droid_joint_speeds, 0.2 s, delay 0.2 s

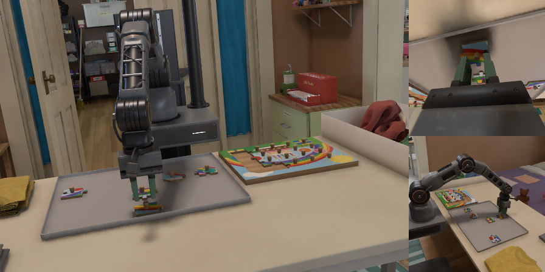R joints 9 53 76 0 51 -10, 625 -86 52, 0 0 -100, 2 -100 0, 27. Torso joints 485. Base. Camera 1554 -85 424, -95 16 -26, 19 98 -9

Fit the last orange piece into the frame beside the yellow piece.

[0.00, 0.11, -0.01, 0.00, -0.10, 0.00, 0.71, 0.000, 0.000, 0.000, 0.00]
